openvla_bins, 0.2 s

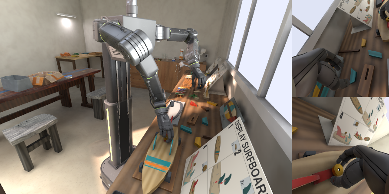R 100 196 698, -3 92 39, 31 37 -87, 34, tips 13 16 104, 20 62 105, 5 63 106, -9 34 55, -18 33 49. L 320 -65 913, -3 92 39, -41 -36 84, 30, tips 12 -17 104, 17 -60 105, 3 -61 105, -11 -61 102, -23 -63 92. Base. Camera 517, 2 -92 -39

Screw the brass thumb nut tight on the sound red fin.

128 128 128 128 128 127 107 128 128 128 128 128 128 128 128 128 128 128 128 128 128 128 128 128 128 128 128 128 96 128 128 128 128 128 128 128 128 128 128 128 128 128 128 128 128 128 128
